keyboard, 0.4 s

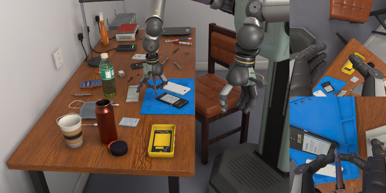R -6 707 1310, 3 100 9, -96 0 29, 5, tips 0 -13 129, 23 81 144, 0 10 131, -23 81 144. L 245 553 862, -16 98 -8, -90 -18 -40, 52, tips 0 36 145, 23 -34 146, 0 -34 146, -23 -34 146. Base. Camera 770, -4 49 87, 100 8 0

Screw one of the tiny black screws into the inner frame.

R> a2 r2 w1 x5 L> x1
